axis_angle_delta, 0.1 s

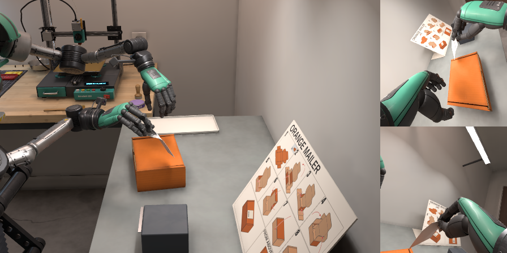R 578 -71 1061, 85 -13 -51, 46 -29 84, 0, tips 17 45 122, 22 50 126, 7 48 125, -12 44 119, -27 49 110. L 578 129 1034, 3 4 -100, -69 72 0, 56, tips 15 -11 125, 21 -82 125, 4 -82 125, -13 -83 121, -28 -85 109. Base. Camera 739 -1181 1571, -3 91 -41, 100 4 -1

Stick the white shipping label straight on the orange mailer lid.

right position: 0.6 5.7 -0.9; rotation: 0.59 -0.77 -0.24 3.5; thumb: 0.3 2.4 -1.3; index: -0.4 -2.5 -1.3; middle: -0.1 -0.9 -0.5; ring: 0.1 -0.1 0.0; little: 0.0 0.1 0.0
left position: 2.7 -1.3 -1.9; rotation: 0.39 -0.26 -0.88 15.4; gripper: 5.6; index: 0.0 0.0 0.0; middle: 0.0 0.0 0.0; ring: 0.0 0.1 0.0; little: 0.0 0.0 0.0
base: 0.0 0.0 0.0
